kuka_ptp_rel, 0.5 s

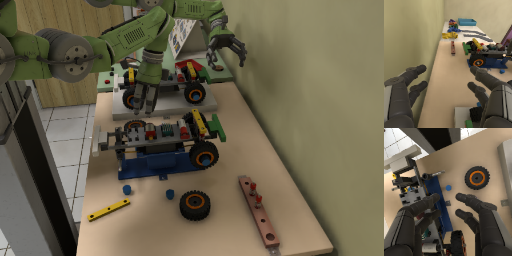R joints -46 -38 96 35 57 -140 26, 277 30 152, -23 -15 -96, 25 95 -20, 30, tips 19 -23 146, 18 23 146, -18 23 147, -18 -23 147. L joints 25 33 31 13 108 -133 26, 582 202 208, 1 -91 -42, -100 -1 0, 84, tips 19 50 146, 18 -50 146, -18 -50 146, -18 50 146. Torso joints 816. Base. Camera 281 -809 670, 14 80 -58, 99 -17 0

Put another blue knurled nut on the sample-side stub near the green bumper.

R: PTP_REL {A1 -3.56, A2 21.56, A3 -4.67, A4 -28.07, A5 -2.22, A6 0.81, A7 43.91}
R: GRIP(29.7)
L: PTP_REL {A1 -0.01, A2 -0.14, A3 0.22, A4 -0.05, A5 0.00, A6 0.01, A7 0.02}
L: GRIP(84.5)
